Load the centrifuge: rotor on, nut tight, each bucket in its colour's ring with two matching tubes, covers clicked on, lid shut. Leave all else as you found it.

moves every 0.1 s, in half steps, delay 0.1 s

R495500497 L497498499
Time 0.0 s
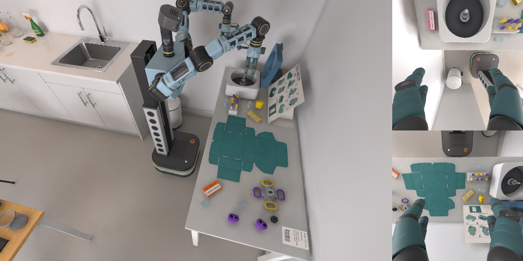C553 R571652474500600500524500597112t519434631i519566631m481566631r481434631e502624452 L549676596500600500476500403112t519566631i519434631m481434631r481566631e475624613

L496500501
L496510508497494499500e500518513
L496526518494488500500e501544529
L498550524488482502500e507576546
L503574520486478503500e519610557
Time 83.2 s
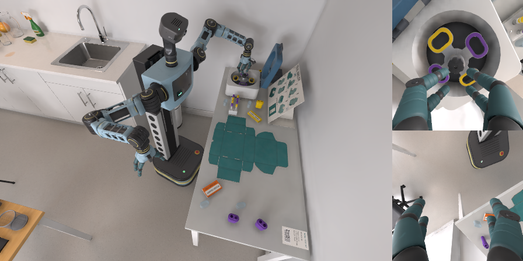C553 R440702355500600500577500564112t519434631i519566631m481566631r481434631e377669392 L592727579500600500423500436030t518523631i519477631m481477631r481523631e520648589

L475500521500466500500
L480498517500472500500
L487498511500482500500
L492498507
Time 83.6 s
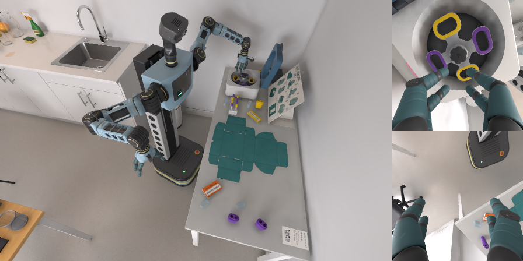C553 R440702355500600500577500564112t519434631i519566631m481566631r481434631e377669392 L587727583500600500438501421030t518523631i519477631m481477631r481523631e516646590

hold
L498500501
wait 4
L499500498
hold
hold
L500500500 B501503500
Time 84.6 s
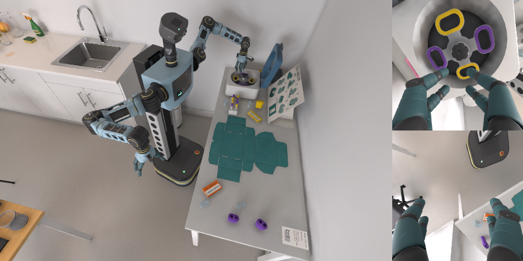C553 R440702355500600500577500564112t519434631i519566631m481566631r481434631e377669392 L586727584500600500441501419030t518523631i519477631m481477631r481523631e515645590

B504512501
B508526502
B512538504
B514548505
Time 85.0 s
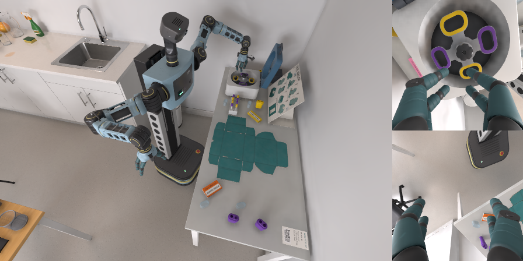C553 R443703357501600500577499564112t519434631i519566631m481566631r481434631e381669396 L589726586501600501442501419030t518523631i519477631m481477631r481523631e519645593

B516554505
B517557505
B517555505
B515550504
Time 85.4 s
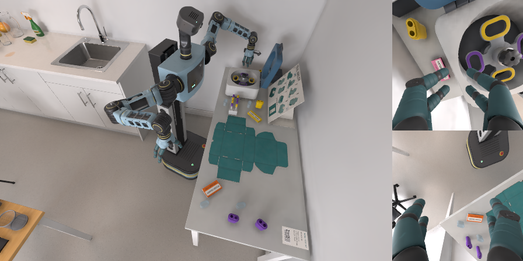C553 R464702375500600500576500565112t519434631i519566631m481566631r481434631e400669411 L606728606500600500443500418030t518523631i519477631m481477631r481523631e535645611

B513542504
B509532503
B505519502
hold
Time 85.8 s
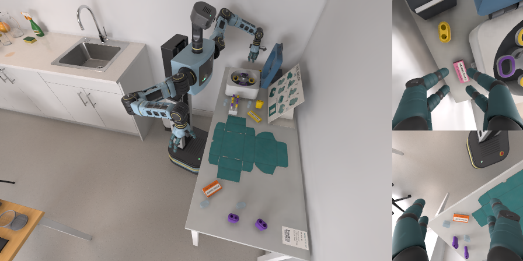C553 R480702389500600499575501566112t519434631i519566631m481566631r481434631e415669424 L620728622500600500444500417030t518523631i519477631m481477631r481523631e547645625

hold
hold
hold
hold
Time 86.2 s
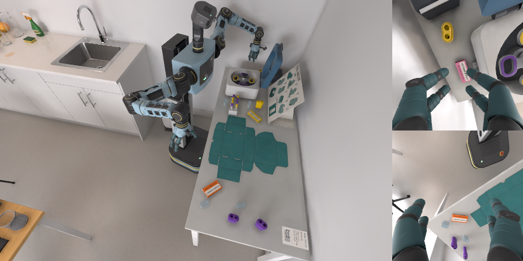C553 R480703389500600500575500566112t519434631i519566631m481566631r481434631e416669425 L619727622501600501444501417030t518523631i519477631m481477631r481523631e548645626

L503504503
hold
hold
hold
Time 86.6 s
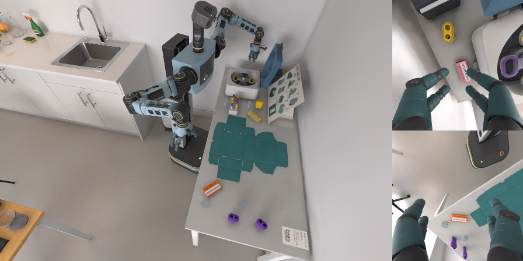C553 R481702390500600500575500566112t519434631i519566631m481566631r481434631e416669425 L620728623500600500444500417030t518523631i519477631m481477631r481523631e548645626

hold
hold
L516512497t500503500i500497500m500496500r500503500
L535528492t500507500i500493500m500493500r500507500
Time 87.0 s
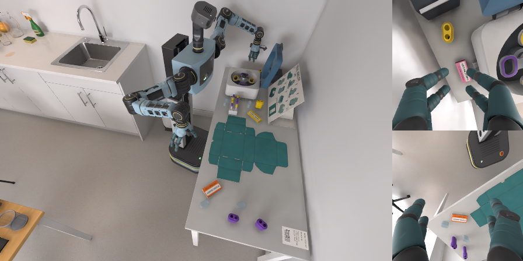C553 R480702389500600500575500566112t519434631i519566631m481566631r481434631e416669425 L620727622500600500444501417030t518523631i519477631m481477631r481523631e548645626

L561546486
L580560481
L590568480
L588568479
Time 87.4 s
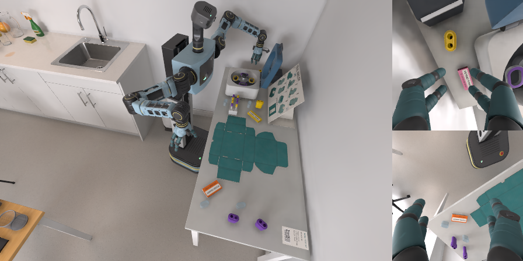C553 R480702389500600500575500566112t519434631i519566631m481566631r481434631e416669425 L628734620500600500444500417043t518530631i519471631m481471631r481529631e557652625

L574558481
L554542486
L531524492
hold
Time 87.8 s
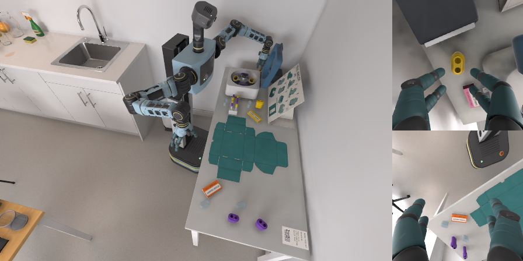C553 R481702389500600500575500566112t519434631i519566631m481566631r481434631e416669425 L641744618499600500444499417044t518530631i519470631m481470631r481530631e569664620

L504502499
hold
L500500500500500500500
hold
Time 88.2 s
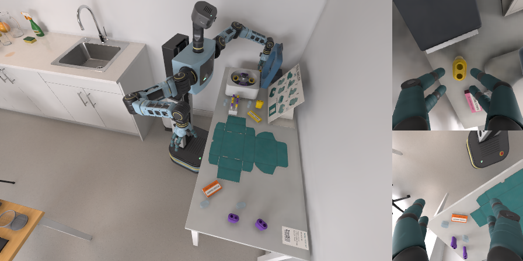C553 R480702389500600500575500566112t519434631i519566631m481566631r481434631e416669425 L643745617500600500444500417044t518530631i519470631m481470631r481530631e570666619

hold
hold
L500510494
L501524489
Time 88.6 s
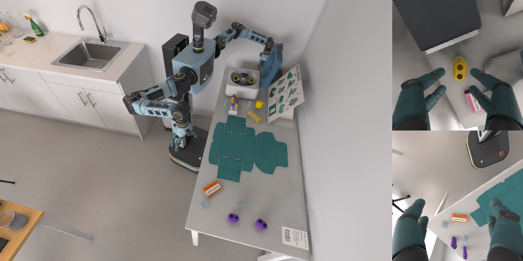C553 R481702389500600500575500566112t519434631i519566631m481566631r481434631e416669425 L643745617500600500444500417044t518530631i519470631m481470631r481530631e571666619

L501534489
L499538492
L499538496
L499534498
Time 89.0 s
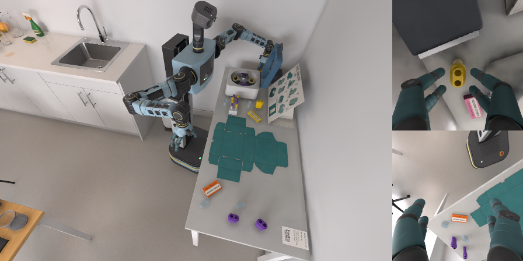C553 R481702389500600500575500566112t519434631i519566631m481566631r481434631e416669425 L644751615500600500444500417044t518530631i519470631m481470631r481530631e572669618

L498522501
hold
hold
hold
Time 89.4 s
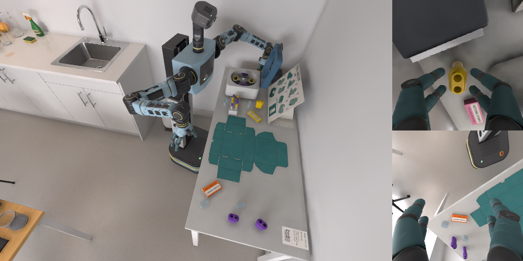C553 R481702389500600500575500566112t519434631i519566631m481566631r481434631e416669425 L644755615500600500444500417044t518530631i519470631m481470631r481530631e573671617

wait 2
Lt500494500i500506500m500506500r500494500
Lt500488500i500512500m500512500r500488500
Lt500488500i500512500m500512500
Lt500497499i500504499m500504499r500496499
Lt500492497i500513496m500512496r500489497
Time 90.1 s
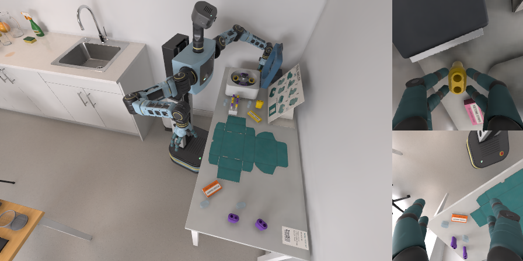C553 R481702389500600500575500566112t519434631i519566631m481566631r481434631e416669425 L644755615500600500444500417028t518521632i519477631m481478631r481522631e573671617

Lt500485493i500523490m500523490r500478491
L500494500t500481492i500528487m500528487r500473488
L498476501
L499452503t500486495i500524490m500523490r500478491
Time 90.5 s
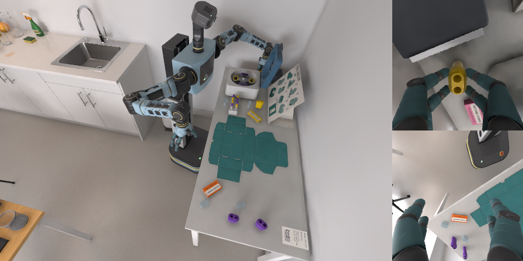C553 R481702389500600500575500566112t519434631i519566631m481566631r481434631e416669425 L644755615500600500444500417025t519520630i519479631m481480630r481520630e573671617

L495430504t500489496i500519493m500518493r500483494
L487418506500496500500
L469408508500482500500t500488496i500521492m500520492r500481493
L449402513500468500500t499486495i500523490m500522491r500478491
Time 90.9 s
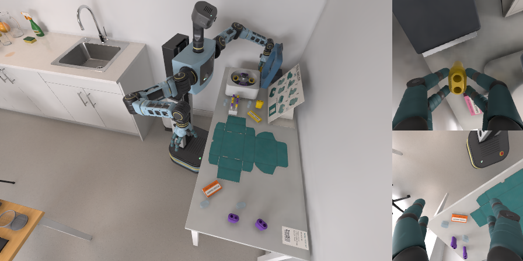C553 R481702389500600500575500566112t519434631i519566631m481566631r481434631e416669425 L643745616500600500444500417025t519520630i519479631m481480630r481520630e570666619

L432396510498458501500t499484494i500526488m500525489r500476489
L423400509498454501500t499483494i500527488m500526488r500474489e423428528
L436424505498450501500e437446519
L456454500498450501500
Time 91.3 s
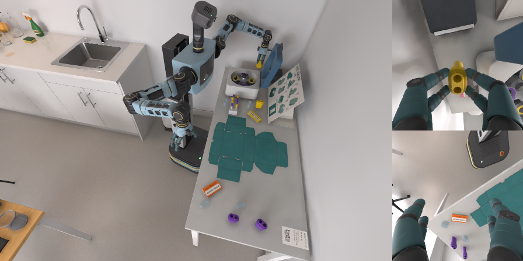C553 R481702389500600500575500566112t519434631i519566631m481566631r481434631e416669425 L634729618501600500462501407024t519520630i519479630m481480630r481520630e560654624

L474478498499448503500
L484486495499450503500
L485488494501450502500
L484488495500450500500
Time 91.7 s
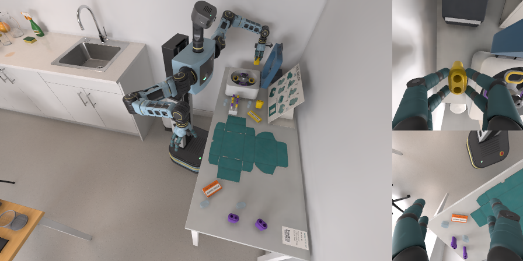C553 R480702389500600500575500566112t519434631i519566631m481566631r481434631e416669425 L628723618500600500490500400024t518520630i519479630m481480630r481520630e554649626

L482488496500450500500
L483488493500450500500
L483490493500450500500
L483490493500450500500
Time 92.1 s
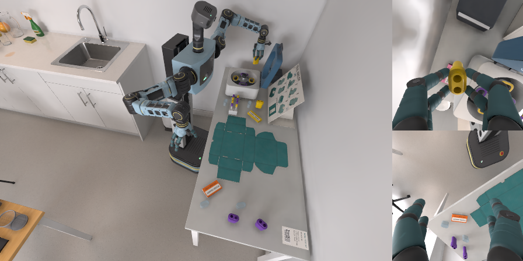C553 R480702389500600500575500566112t519434631i519566631m481566631r481434631e416669425 L625721617500600500519500402024t518520630i519479630m481480630r481520630e552647626

L483490493500452500500
L483490493500450500500
L482490491498450501500
L482490491498450501500t500485495i500524490m500524490r500477491
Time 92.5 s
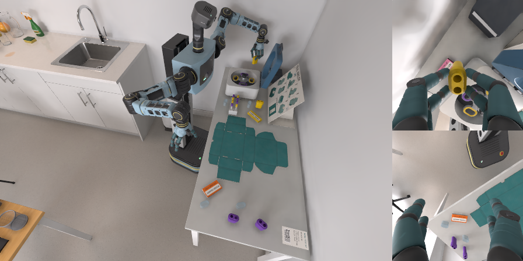C553 R480702389500600500575500566112t519434631i519566631m481566631r481434631e416669425 L623720616500600500546500411024t518520630i519479630m481480630r481520630e550644626

L482490491500452500500t500483494i500527488m500526488r500475489
L483490493500452500500
L483490493501450502500e487492500
L483490493500450500500
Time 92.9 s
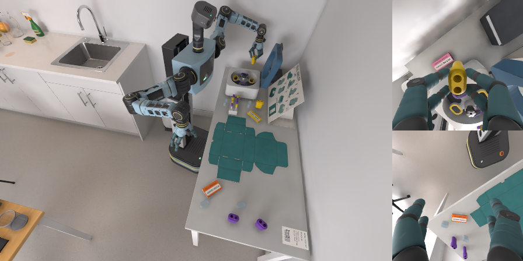C553 R480702389500600500575500566112t519434631i519566631m481566631r481434631e416669425 L620718614500600500569500428024t519520630i519479630m481480630r481520630e547642625

L482490491500450500500
L483490493500450500500
L484490491500452500500
L485490492500454500500
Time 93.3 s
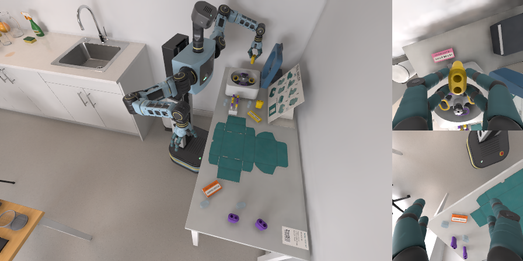C553 R480702389500600500575500566112t519434631i519566631m481566631r481434631e416669425 L617717613500600500587500451024t519520630i519479630m481480630r481520630e545640625

L487492494500464500500
L490494495498472501500
Lt500489497i500519493m500518493r500482493
hold
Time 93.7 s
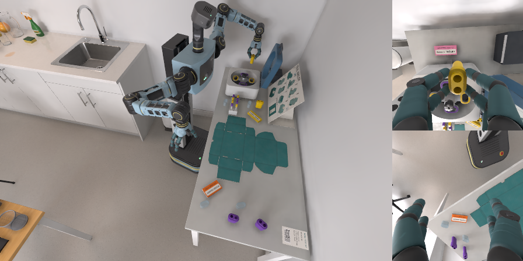C553 R480702389500600500575500566112t519434631i519566631m481566631r481434631e416669425 L615715612500600500596500472024t519520630i519479630m481480630r481520630e543638625

L498498501501498502500
hold
hold
hold
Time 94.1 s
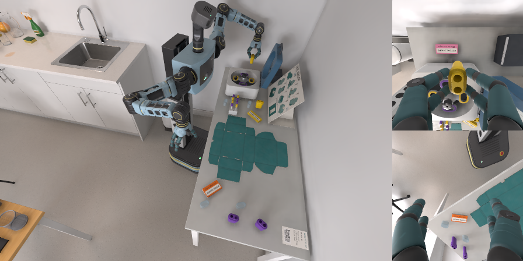C553 R480702389500600500575500566112t519434631i519566631m481566631r481434631e416669425 L615715612499600500597501475025t519520630i519479631m481480630r481521630e543637625

B499497500
B496487500
B491473500
L493494492501500497500 B487461500
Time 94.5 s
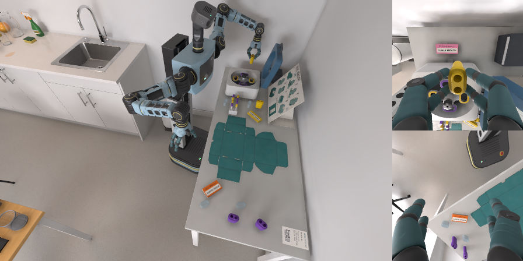C553 R480702389500600499575501566112t519434631i519566631m481566631r481434631e415669423 L614716611499600500597501475025t519520630i519479631m481480630r481521630e542637623

B484451500
B482445500
B481443501
B482446501
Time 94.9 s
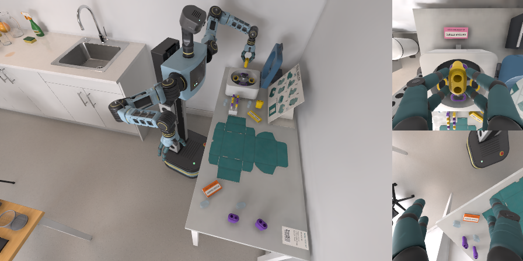C553 R463702373500600500575500566112t519434631i519566631m481566631r481434631e399669409 L598715596500600500597500475025t519520630i519479631m481480630r481521630e526637609

B484452500
B488461500
B492473500
B496487500
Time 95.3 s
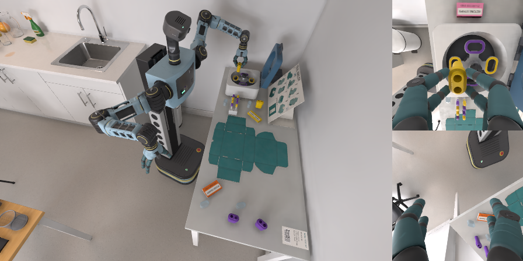C553 R447703358501600500575500566112t519434631i519566631m481566631r481434631e383669393 L581715580500600501597500476025t519520630i519479631m481480630r481521630e510637593

hold
hold
hold
hold
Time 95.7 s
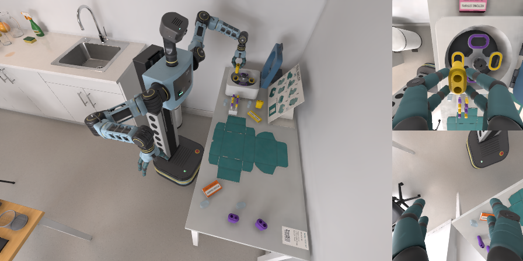C553 R445702356500600500575500566112t519434631i519566631m481566631r481434631e381669391 L580716579500600500597500476025t519520630i519479631m481480630r481521630e508638591

hold
hold
hold
L501500502
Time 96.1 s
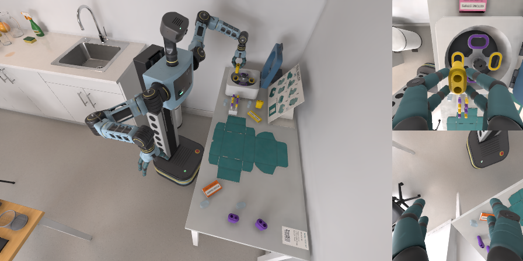C553 R445702356500600500575500566112t519434631i519566631m481566631r481434631e381669391 L579715578500600500597500476025t519520630i519479631m481480630r481521630e508637591

hold
hold
hold
L498518501
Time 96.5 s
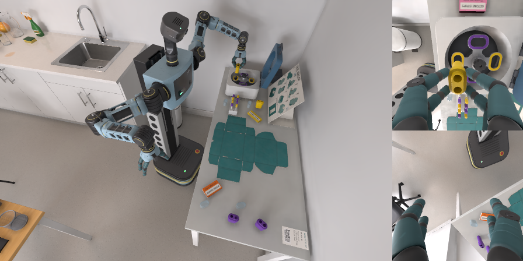C553 R445702356500600500575500566112t519434631i519566631m481566631r481434631e381669391 L580715578500600500597500476025t519520630i519479631m481480630r481521630e508637591

L499540503498502501500
L501560504
L502566506498504501500t499488496i501520492m501519493r501480492
L501560504t499486495i501523490m501522491r501478490
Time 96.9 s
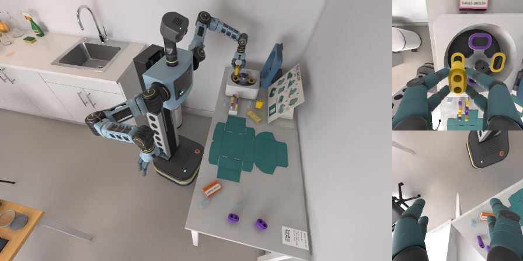C553 R445702356500600500575500566112t519434631i519566631m481566631r481434631e381669391 L579720579500600500597500475025t519520630i519479631m481480630r481521630e509639591

L499548503t499484494i501526488m501525489r501475488
L498536501t500483494i501527488m501526489r501474488
L498530501i501527487m501526488r501474488
L498532501t500489497i501519493m501518493r501482493
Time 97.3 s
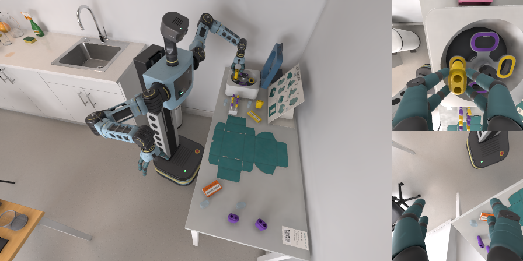C553 R445702356500600500575500566112t519434631i519566631m481566631r481434631e381669391 L580730579499600499596500474025t518520630i519479630m481480630r481520630e512641591

L500538500i501519493m501518493r501482493
L499546498i501519492m501518493r501482493
L500548500i501519492m501518493r501482493
L497544499t499487496i501522491m501521492r501479492
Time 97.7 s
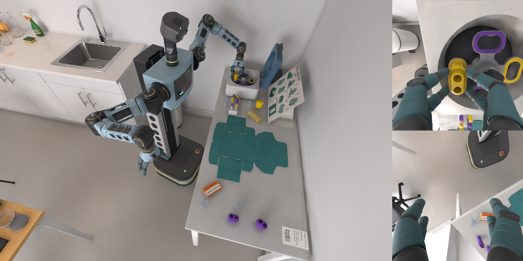C553 R445702356500600500575500566112t519434631i519566631m481566631r481434631e381669391 L580736579499600499596500474025t519521631i519479630m481480630r481521630e515643592

L498532501t499485494i501524489m501523490r501476489
L497518499t500483494i501527488m501526489r501474488
Lt500489496i501519492m501518493r501481493
Lt500489497i501519493m501518493r501482493
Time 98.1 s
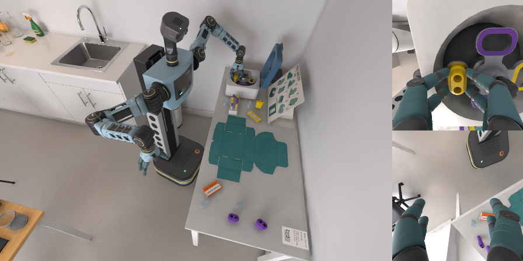C553 R445702356500600500575500566112t519434631i519566631m481566631r481434631e381669391 L580742579499600499596500474025t518520630i519479630m481480630r481520630e517645591

L500500500i501519493m501518493r501482493
Li501519493m501518493r501482493
hold
Lt500494498i501510497m501509497r501491497
Lt500501500i500501500m500501500r500499500
Lt500502500i500498500m500498500r500502500
Lt500504500i500496500m500496500r500504500
Lt500504500i500496500m500496500r500504500
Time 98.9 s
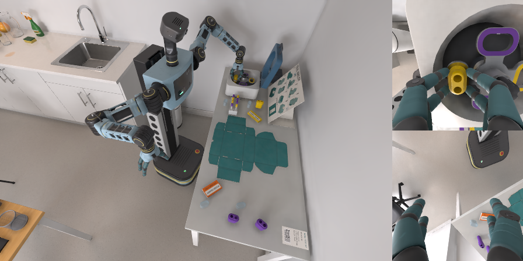C553 R445702356500600500575500566112t519434631i519566631m481566631r481434631e381669391 L580742579500600499596500474028t519522631i519478631m481478631r481522630e517645591

hold
Lr500501500
Lt500502500
L498488501
L498466501
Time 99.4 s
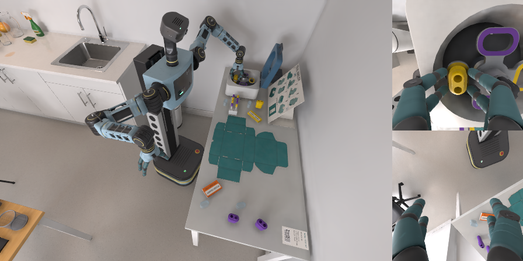C553 R445702356500600500575500566112t519434631i519566631m481566631r481434631e381669391 L580742579500600499596500474035t519526630i519474631m481475631r481525630e517645591

L501442497m500499500
L503426490i500499500m500498500r500501500
L509428478500492500500e484488501
L516446461500478500500r500502500
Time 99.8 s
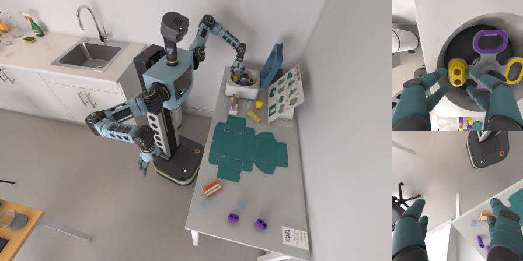C553 R445702356500600500575500566112t519434631i519566631m481566631r481434631e381669391 L580735579500600499596500474037t519527630i519474631m481474631r481526630e515642591

L523466444500464500500i500499500
L531484428500454500500
L536496420500450500500
L538502413498450501500
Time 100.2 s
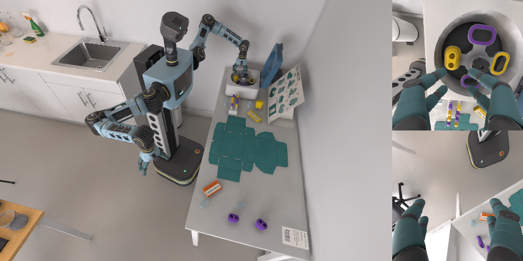C553 R445702356500600500575500566112t519434631i519566631m481566631r481434631e381669391 L583727571500600500600500490038t519527630i519473631m481473631r481527630e516643591

L536508414498450501500
L536512414500450500500
L536516414500448500500
L536516412500448500500
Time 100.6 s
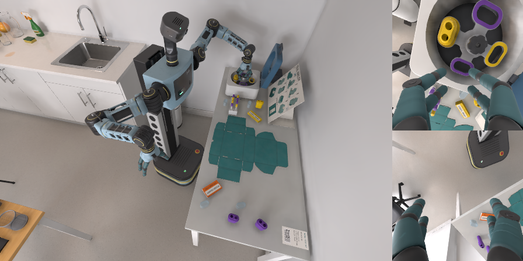C553 R445702356500600500575500566112t519434631i519566631m481566631r481434631e381669391 L590728557499600499598501519038t519527630i519473631m481473631r481527630e525650590

L536516412499448498500
L536516412499450498500
L538516413499450498500
L538518413500450500500
